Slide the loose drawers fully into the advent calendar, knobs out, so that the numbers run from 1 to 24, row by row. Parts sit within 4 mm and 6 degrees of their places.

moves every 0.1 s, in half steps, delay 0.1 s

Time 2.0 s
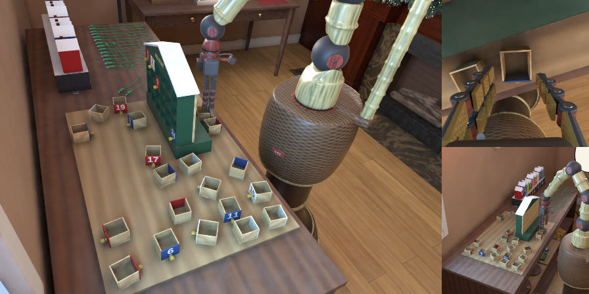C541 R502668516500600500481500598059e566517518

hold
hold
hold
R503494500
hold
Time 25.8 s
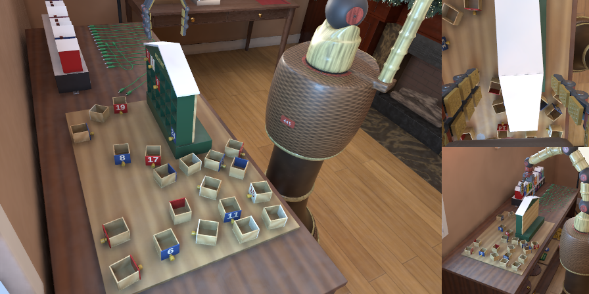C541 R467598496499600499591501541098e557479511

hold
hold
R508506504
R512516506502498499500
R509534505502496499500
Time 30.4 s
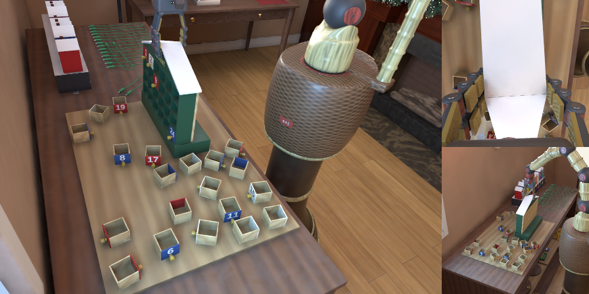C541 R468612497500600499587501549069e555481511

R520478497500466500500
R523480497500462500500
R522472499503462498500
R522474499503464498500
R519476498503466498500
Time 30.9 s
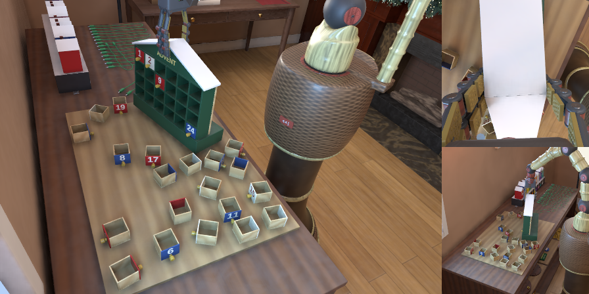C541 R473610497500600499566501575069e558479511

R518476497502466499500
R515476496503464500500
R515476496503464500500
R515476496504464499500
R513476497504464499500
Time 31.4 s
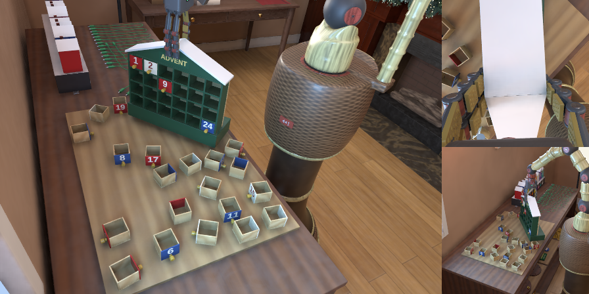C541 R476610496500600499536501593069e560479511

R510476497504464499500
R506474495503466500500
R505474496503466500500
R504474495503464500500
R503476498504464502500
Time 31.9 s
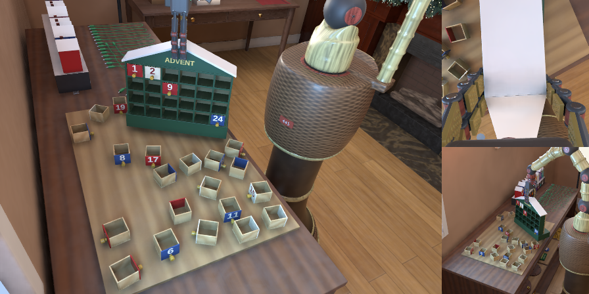C541 R478610495501600500501500600069e561478511

R502476496504464502500
R499476496504466502500
R499474496503470500500
R500476497501478502500
R502476499502486503500
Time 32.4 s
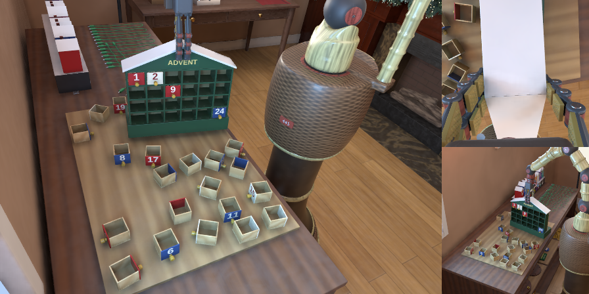C541 R477610494501600501467500594069e561479510

R503476500504492505500
hold
R504474499503498500500
hold
hold
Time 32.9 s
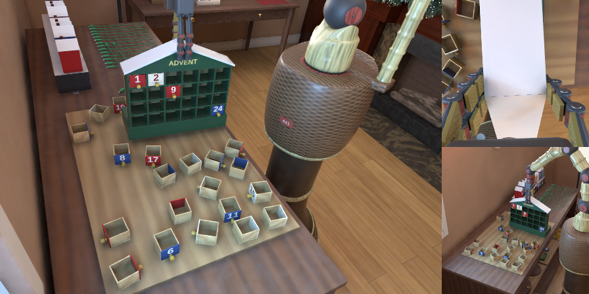C541 R477610493500600502459498591069e561478510

R501480502
R502482503504500505500
R506484501
R506486498
R506486495
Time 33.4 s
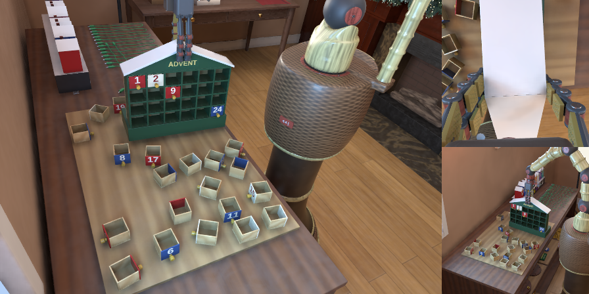C541 R477611494499600502459498591069e561479510

R505486494504500502500
R507484492
R510482493
R508480497
R506502501496498501527
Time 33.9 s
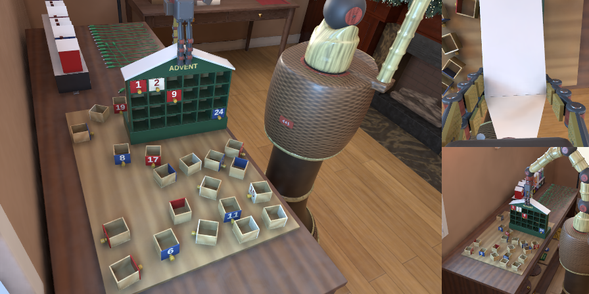C541 R477613492500600503458498591070e559480509

hold
hold
hold
hold
hold
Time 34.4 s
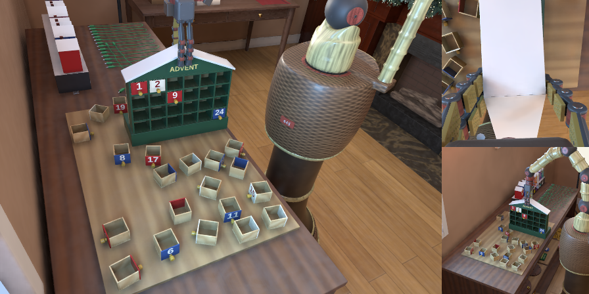C541 R477614491500600502457498590075e558480509

hold
hold
hold
hold
R503500500
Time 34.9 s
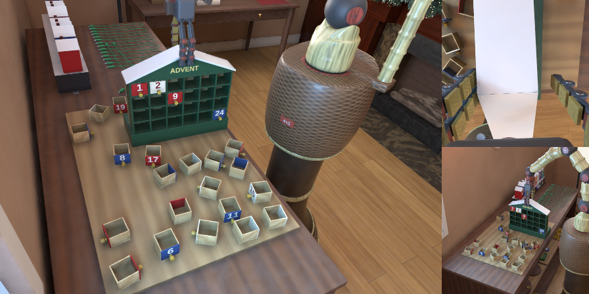C541 R478613492500600501458499591097e559480509

R502488499
R503478500
R506480501
hold
R506496501
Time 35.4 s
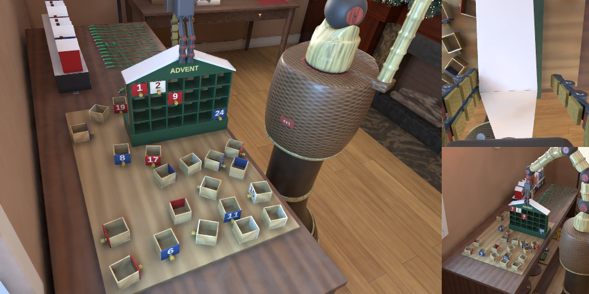C541 R477611492500600501458499591097e560479509

hold
hold
hold
R503496500
R502496499
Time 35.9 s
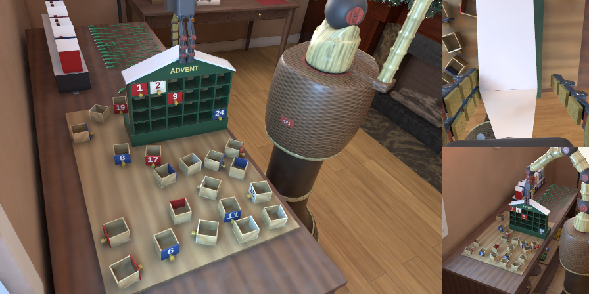C541 R478611492500600501458500591097e560479509

hold
hold
hold
R506472501500500500470
R506446498498502501500
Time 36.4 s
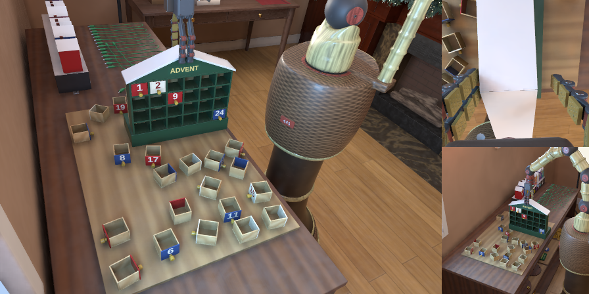C541 R477611492500600501458500591097e559479509

R505414484500506503500
R506408462498512504500
R506430420498520507500
R510470381498526507500
R512498362497530510500
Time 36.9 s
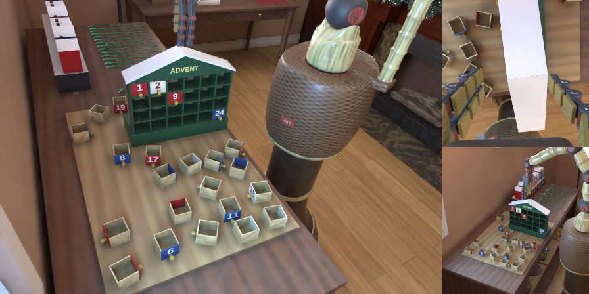C541 R478593481496600499467499595085e568474509

R510506361497534512500
R512508365497538512500
R515506368497540512500
R513506366497540515500
R513508366498542517500
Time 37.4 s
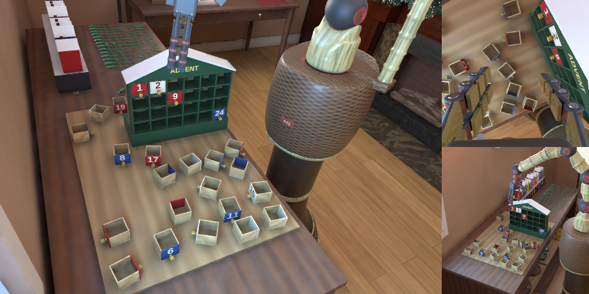C541 R480595446486599502499498600067e568476496

R512508365499544516500
R511508366501544514500
R512508367502542516500
R512508367502540516500
R511506370504540515500
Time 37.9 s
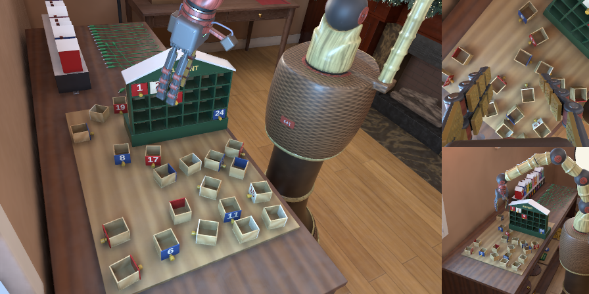C541 R483598411475596512537498593067e565485476

R510504371505540514500
R511506373504536512500
R511508376505532509500
R508506393505528509500
R507504407503522508500
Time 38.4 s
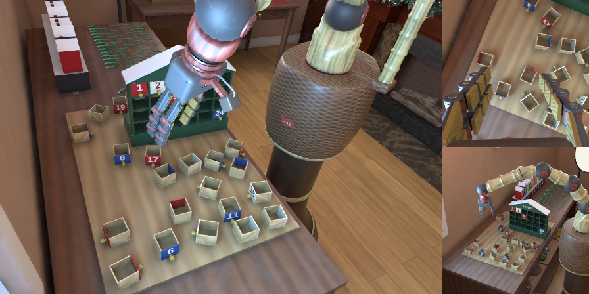C541 R485600377472592526565498576067e560504449

R506502420502518506500
R506502430501512504500
R504502446501508502500
R502500473
hold
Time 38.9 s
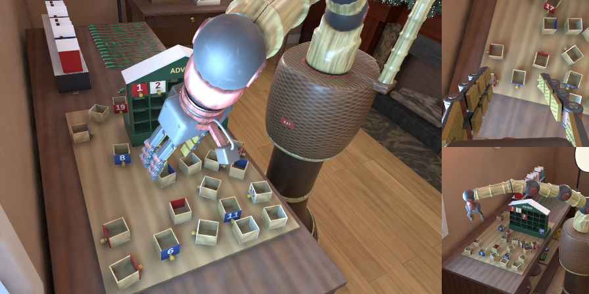C541 R487601358472591532574499567067e557529430

hold
R500494510498500501500
hold
hold
R501500504
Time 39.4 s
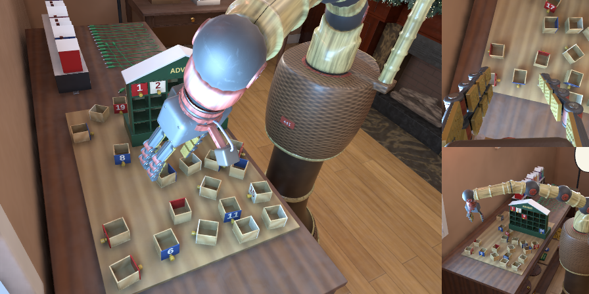C541 R487601358472591532574500567067e557532429

hold
R502498509
R502504509e493538488
R502514509e493550488
R502526506e493562488
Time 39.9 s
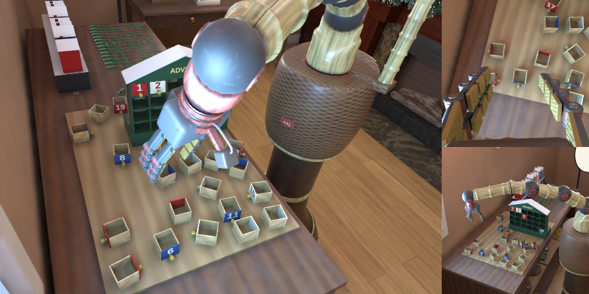C541 R487602357472591532574500567067e557532429

R501534504e493568488
R501540504e493570488
R500546507e493570488
R502538509e494568489
R502536506e494570489
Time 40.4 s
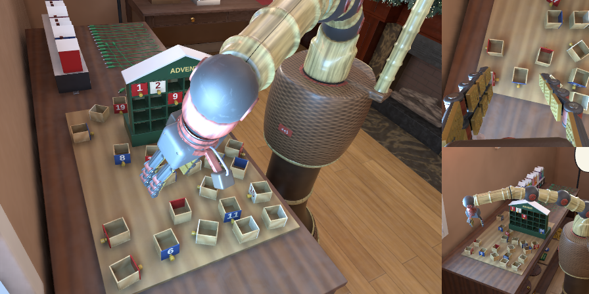C541 R487613357472591532574499567067e557541428

R502532506e494570489
R502536506e493570488
R502534506e494568489
R502536506e493570488
R502536506e494570489
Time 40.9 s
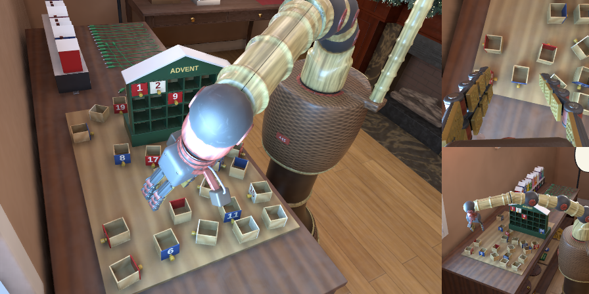C541 R487623357472591532574500567067e557551428

R500538507e493570488
R500534507e494568489
R500534507e493568488
R501534504e494568489
R502534506e493568488
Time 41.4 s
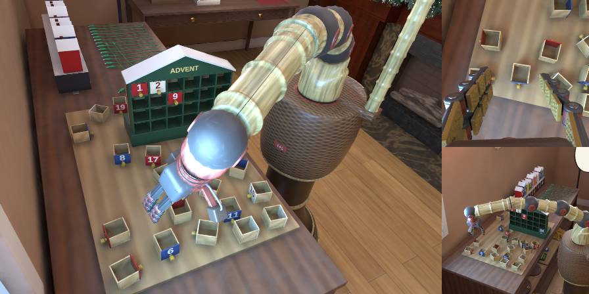C541 R487633358472591532574499567067e557561428

R502538506e494568489
R502536506e494568489
R502536506e494568489
R501532504e494568489
R502536506e494568489
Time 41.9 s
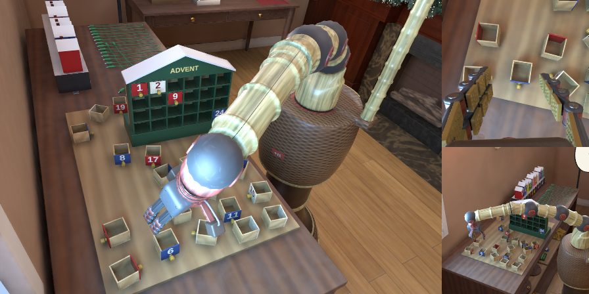C541 R487643357472591532574500567067e557571428

R501534504e494566489
R502530506e494562489
R502532506e494562489
R500534507e493564490
R500534507e493564490
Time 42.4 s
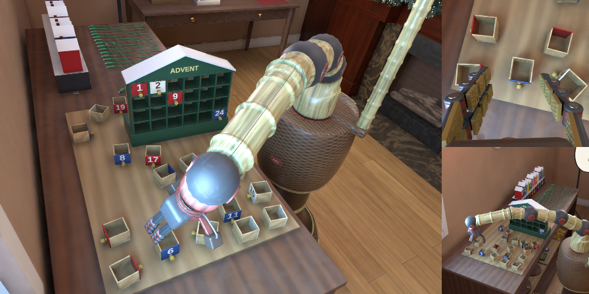C541 R487652358472591532574499567067e557581428

R501532504e494564489
R502532506e494564489
R501534504e494566489
R501530504e494564492
R502532506e494562489
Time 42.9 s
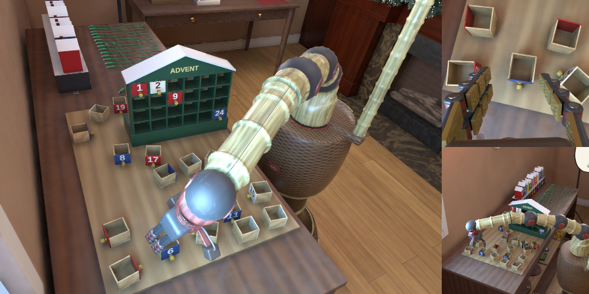C541 R487662357472591532574500567067e557590428

R502532506e495562491
R502532506e494562489
R501522504e494560489
R501510504e494552492
Re494540492
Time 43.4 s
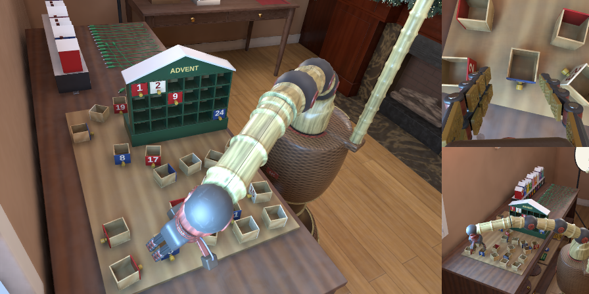C541 R487669357472591532574499567067e557599428

hold
hold
hold
hold
R501510514
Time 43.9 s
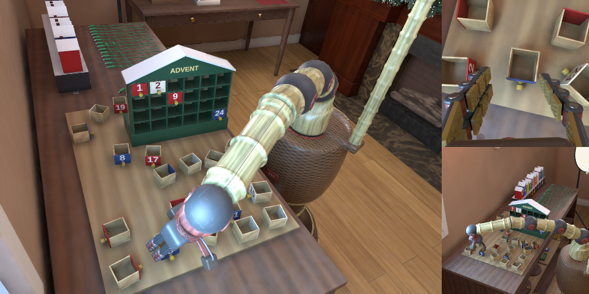C541 R487669357472591532574500567067e557601428

R502520526500498500500
R502536529
R503546523497498500500
R501550514
R500538507500500500479
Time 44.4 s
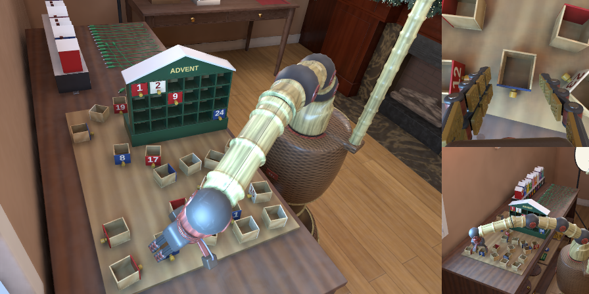C541 R487678362472591531573500568067e557597431

R500520503500500500500
R502508503
R501496504
hold
hold
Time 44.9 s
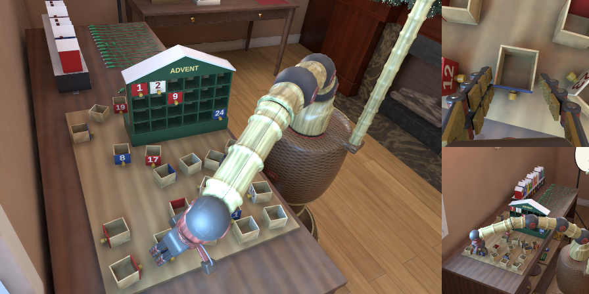C541 R487683362472591531573500568061e557598431

R501494504
R502474506
R507452512
R522434539501500502500
R538432566501500502495
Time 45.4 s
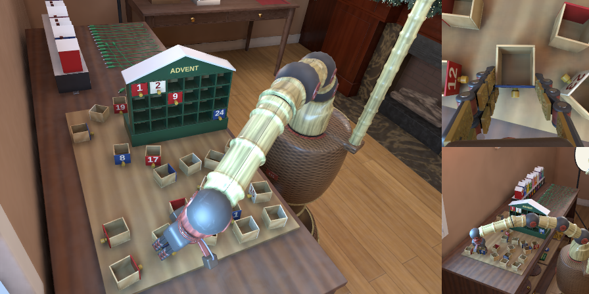C541 R488677363472591531573500568050e558595432

R550434588502500503500
R557440600
R560446608506502501500
R561446612506504501500
R558448615507502502500
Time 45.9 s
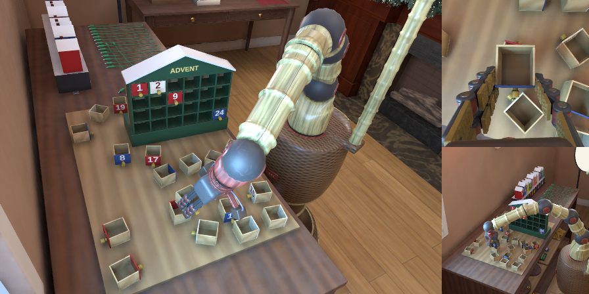C541 R501662387469589532573501568050e569568450

R556448619505502504500
R551448619506502501500
R547448623506504501500
R541452625507504502500
R537454628507502502500
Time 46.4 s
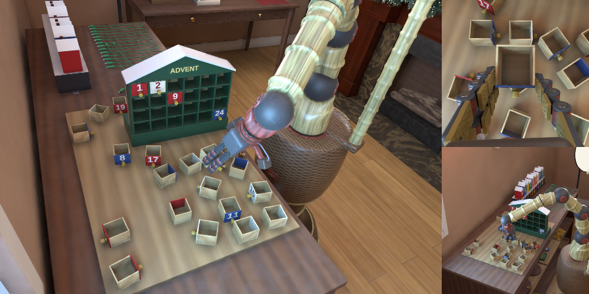C541 R515650417467587536574501567050e582549474

R533454628507502502500
R531456630507502502500
R529456629505504504500
R529456629505502504500
R525456632
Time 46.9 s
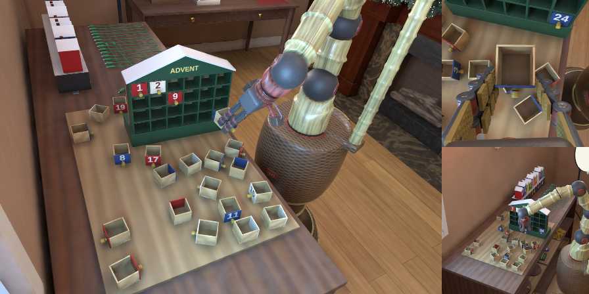C541 R523640449464585539575501566050e596539500

R521458633506502501500
R505466622
R489478604
R483488573503502500500
R484494545
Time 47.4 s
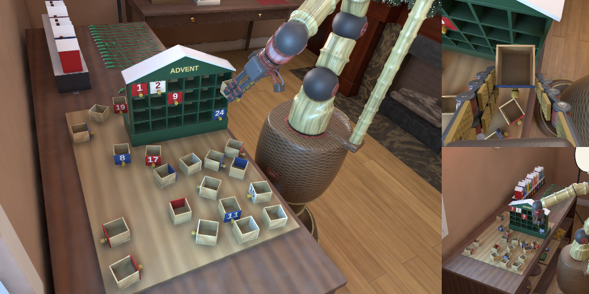C541 R525633479464584541575500566050e611536524

R491496522
R496496508
hold
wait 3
R498498504
R496498505
